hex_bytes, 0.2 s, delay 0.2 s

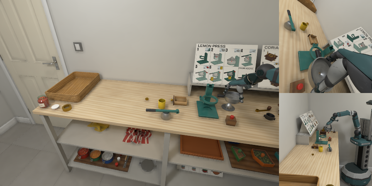R 553 532 790, 7 100 4, -41 0 91, 96, tips 15 -12 123, 21 102 125, 4 98 126. Base. Camera 725, -2 53 85, 100 3 0

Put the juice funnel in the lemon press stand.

8619FC8C27DD7FB7E6256800800800800800800800800800800800800
